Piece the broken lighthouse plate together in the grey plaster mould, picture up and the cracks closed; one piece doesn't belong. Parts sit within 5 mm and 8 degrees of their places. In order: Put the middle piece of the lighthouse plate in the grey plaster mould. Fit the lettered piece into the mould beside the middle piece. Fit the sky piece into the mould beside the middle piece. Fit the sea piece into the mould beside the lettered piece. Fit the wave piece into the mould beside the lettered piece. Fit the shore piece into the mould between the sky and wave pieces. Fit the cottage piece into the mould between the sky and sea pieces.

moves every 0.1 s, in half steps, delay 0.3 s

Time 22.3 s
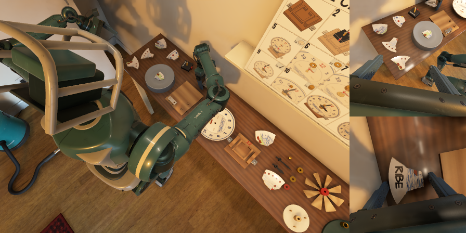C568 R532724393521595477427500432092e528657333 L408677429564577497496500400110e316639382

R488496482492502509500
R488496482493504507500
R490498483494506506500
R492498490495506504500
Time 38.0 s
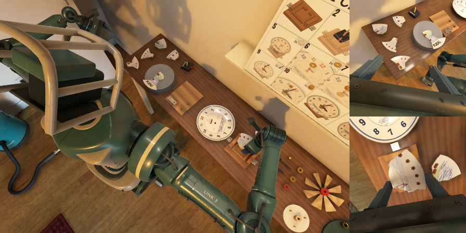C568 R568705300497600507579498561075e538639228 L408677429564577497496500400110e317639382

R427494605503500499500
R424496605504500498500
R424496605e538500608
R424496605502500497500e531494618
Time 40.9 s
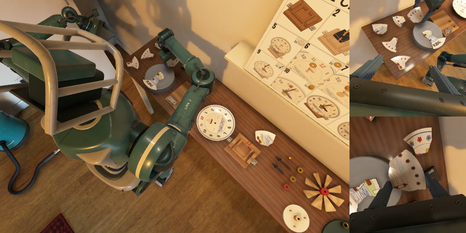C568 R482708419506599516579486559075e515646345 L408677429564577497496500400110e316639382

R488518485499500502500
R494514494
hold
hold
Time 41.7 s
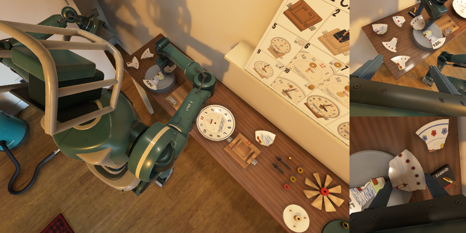C568 R477714414504599516579487560075e516649344 L408677429564577497496500400110e316639382

hold
R498500503500494500500
R493500507502482501500
R489502509501474503500
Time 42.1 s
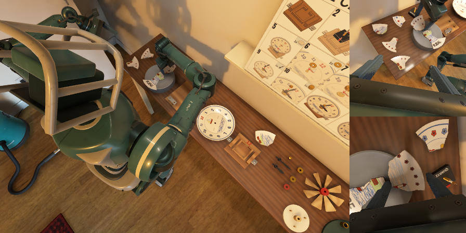C568 R477714414504599516579487560083e516649344 L408677429564577497496500400110e316639382

R489502509499470502500
R488502504499476502500
R489502495498488503500
R489502488
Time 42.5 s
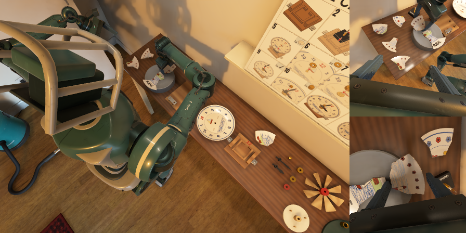C568 R476714415501599517570487570083e516650344 L408677429564577497496500400110e316639382

R489502488498500503500
R491502489496500502500
R494502491
R496502495499500502500
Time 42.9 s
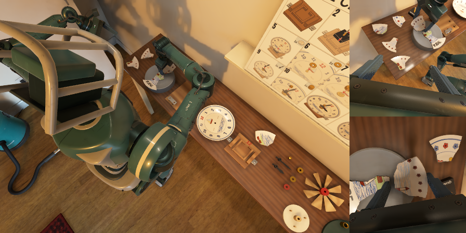C568 R473715414498599516564489576083e515650344 L408677429564577497496500400110e316639382

hold
hold
hold
R498500499
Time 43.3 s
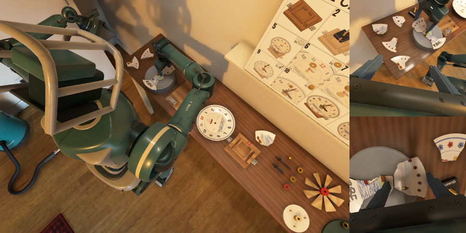C568 R472715413497599514564491576082e516651344 L408677429564577497496500400110e316639382

R497500498
hold
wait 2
R501488498500500500504
R505472496
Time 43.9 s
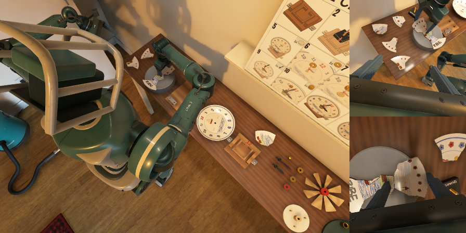C568 R472715413496599514564492576083e516651344 L408677429564577497496500400110e316639382

R521450487
R534436475500504500500
R553436461501516503500
R566442448502528504500
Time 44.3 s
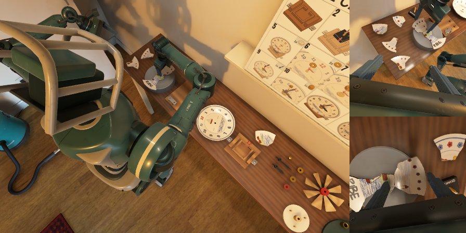C568 R472712412496599514564492576087e517649343 L408677429564577497496500400110e316639382

R576454441504538505500
R577466439506542506500
R579474440506546506500
R577480439506546506500
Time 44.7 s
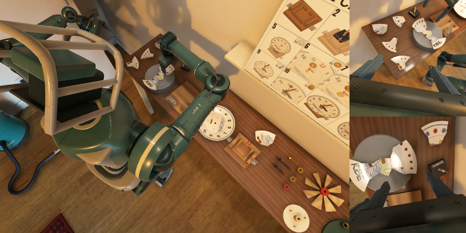C568 R482700405497599515572492569087e528643336 L408677429564576497496500400110e316639382

R575486439507544504500
R576488441507546504500
R576490441506546502500e539492413
R577494439506546502500e532492413
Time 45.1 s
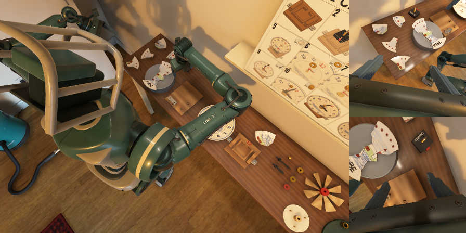C568 R498693392498598521590493542087e543640319 L408677429564576497496500400110e316639382

R577496439507548500500e528494413
R578498442509548501500
R578500442507548500500
R577502439507548500500
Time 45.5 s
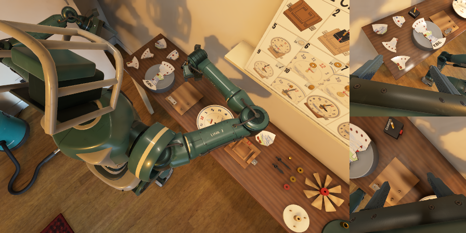C568 R515691379504596526599494510087e552639301 L408677429564576497496500400110e316639382

R577502439508546498500
R577504439508548498500
R577508439507548497500
R577510439508548496500
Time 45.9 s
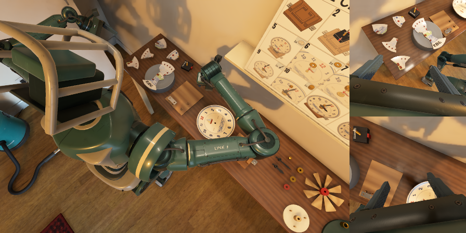C568 R531691367513595529597495475087e555640282 L408677429564577497496500400110e316639382

R577510439508550496500
R576510438506550494500
R576512438504550493500
R576516438506550492500
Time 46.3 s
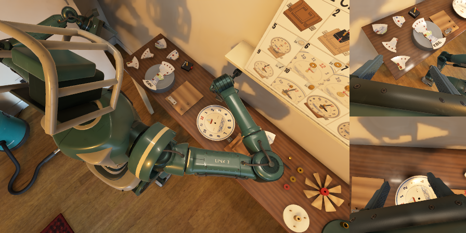C568 R547693354524593529582496443087e554641266 L408677429564577497496500400110e316639382

R575518439506548492500
R573518438506550492500
R570520439506550492500
R570524439504550491500
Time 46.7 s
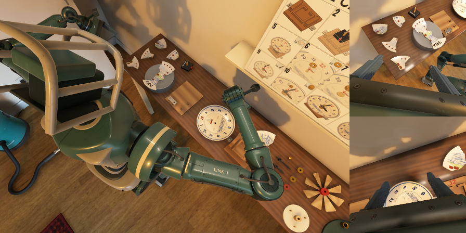C568 R563695341537590522556497417087e552641255 L408677429564577497496500400110e316639382

R569526441501550491500
R569530441501552491500
R565536443501552491500e504502508
R559542445500552490500e506504516
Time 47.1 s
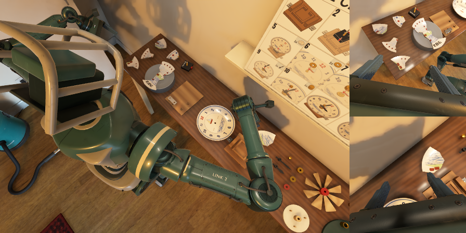C568 R578699329548587510523498403087e550642249 L408677429564577497496500400110e316639382

R548542458500546490500e509506523
R534542465498538492500
R521534480499526494500
R509526490499518497500
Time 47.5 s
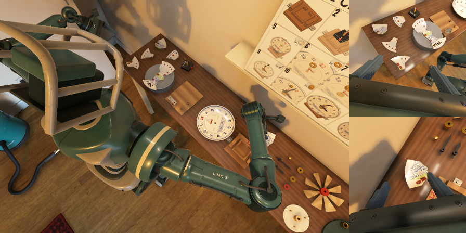C568 R592707317554584491486499401087e550643250 L408677429564577497496500400110e316639382

R504514498
R501506498
hold
hold
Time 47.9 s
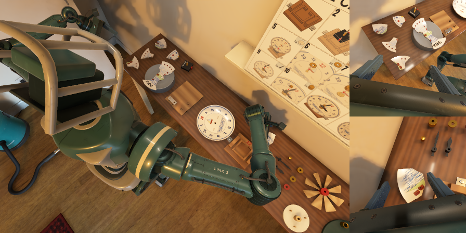C568 R597714312554582479465499406087e551645254 L408677429564577497496500400110e316639382

R505514496500500500500
R510528492500502500500
R512536489
R511530491
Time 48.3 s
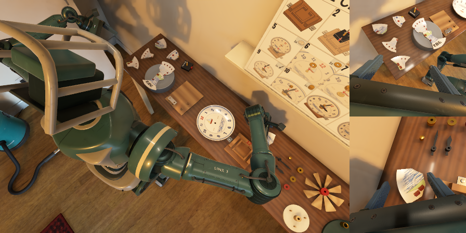C568 R597715311554581479464500407087e551645255 L408677429564577497496500400110e316639382

R506522494
R501514498
hold
R500502500
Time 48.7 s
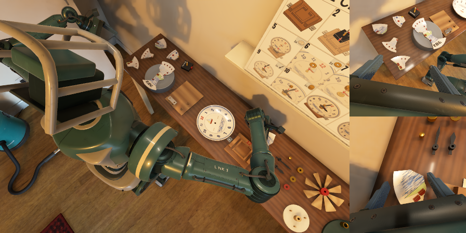C568 R600721310554581478463499407087e552646256 L408677429564577497496500400110e316639382

hold
hold
R500500500500500500484
hold
hold
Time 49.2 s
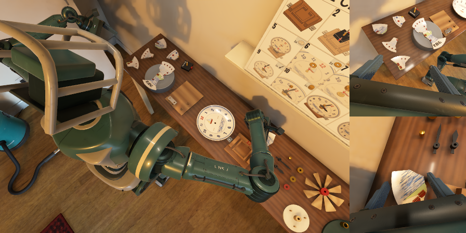C568 R600723309554581478463500407087e552647256 L408677429564577497496500400110e316639382

hold
R500494500
R497484501
R490466508
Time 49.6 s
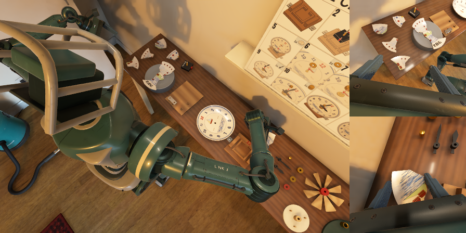C568 R600723309554581478463500407075e552647256 L408677429564577497496500400110e316639382

R475450515500496500500
R460442526501484498500
R447444539501466498500
R441454547500454500500
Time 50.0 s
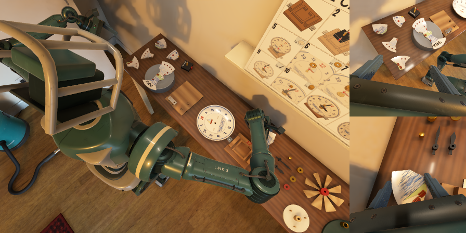C568 R599720310554581478463500407074e552646255 L408677429564577497496500400110e316639382

R441464552502448501500
R441472555502446501500
R440476556502444501500
R439478558502442501500
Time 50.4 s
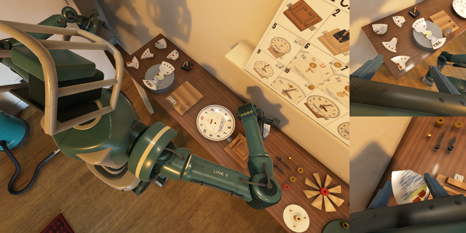C568 R589709317558581490483500401074e550643251 L408677429564577497496500400110e316639382

R438482557503442502500
R436484556503444502500
R434488554502444501500
R433488553502444501500
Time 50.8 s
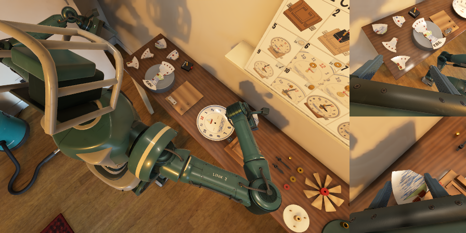C568 R576703329557581514523501403074e549642248 L408677429564577497496500400110e316639382

R429490551501444503500
R428492550501444503500
R427494547501444503500e508494510
R424494545501442503500
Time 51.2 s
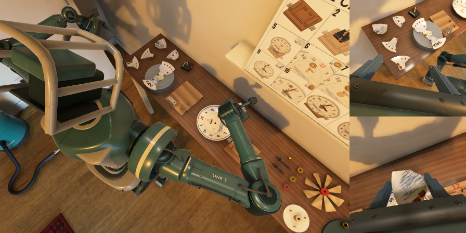C568 R563700340546581536560502420074e549642247 L408677429564577497496500400110e316639382

R425494543502444501500
R423496542501444503500
R422496541501444503500
R421496538501442503500
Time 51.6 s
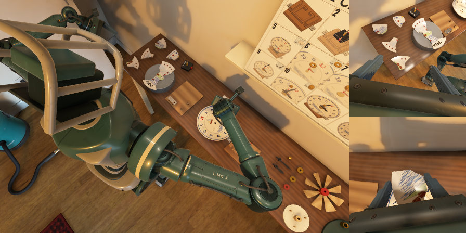C568 R547699350526582551587503451074e550642250 L408677429564577497496500400110e316638382

R422498537501444503500
R422498534501444503500e513498545
R418500532501444503500e512498554
R420500528501444503500e510502557
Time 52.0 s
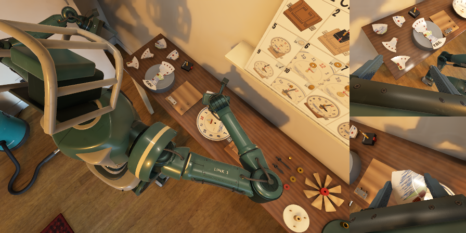C568 R531698358503582557599505489074e552643256 L408677429564577497496500400110e316638382

R420502526499444502500e508506563
R421502524499444502500e505504571
R421504521499442502500
R422504519499442502500
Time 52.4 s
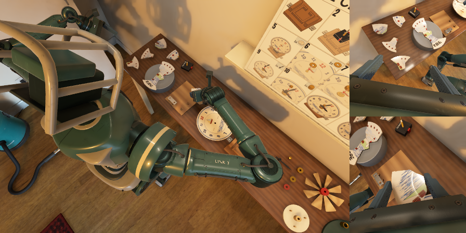C568 R514698365478582553595506529074e554643267 L408677429564577497496500400110e316639382

R423504518499442502500
R427508516499442502500
R431508516500440500500
R433508517500440500500
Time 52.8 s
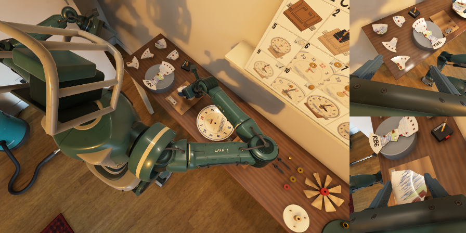C568 R497699369458582539575508565074e555644282 L408677429564577497496500400110e317639382

R436512517499438502500
R440514517499438502500
R446516516499438502500
R457518514500444500500e453512580
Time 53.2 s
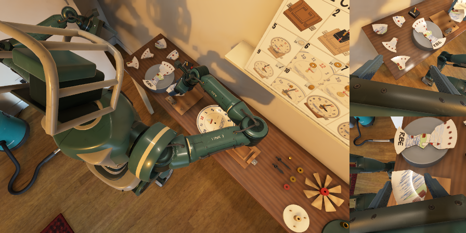C568 R483700373445582517542509591074e551648300 L408677429564577497496500400110e317639382

R468520512500450500500e457506567
R479518505500462500500e465508549
R490516500498474499500
R497508501500484500500
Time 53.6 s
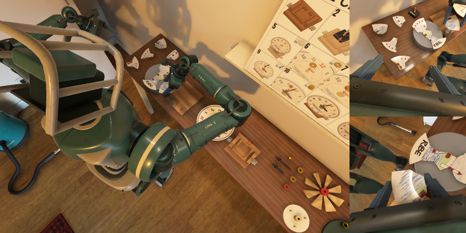C568 R471704376443582491499510599074e542652318 L408677429564577497496500400110e317639382

hold
hold
R501500498
hold
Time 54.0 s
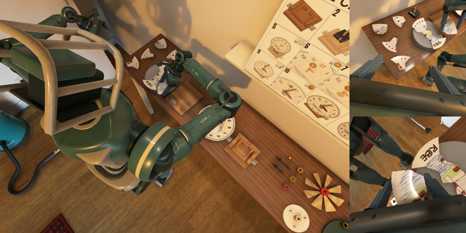C568 R468707377446582479478511597074e537653325 L408677429564577497496500400110e316638382

R497506508
R493516522
R489522531499500497500
R488524533
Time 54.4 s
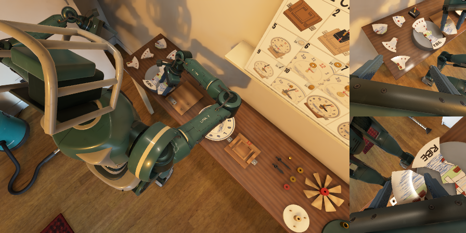C568 R468707377446582479477510597074e537654325 L408677429564577497496500400110e316638382

R490520525
R495516511
R501508503
hold
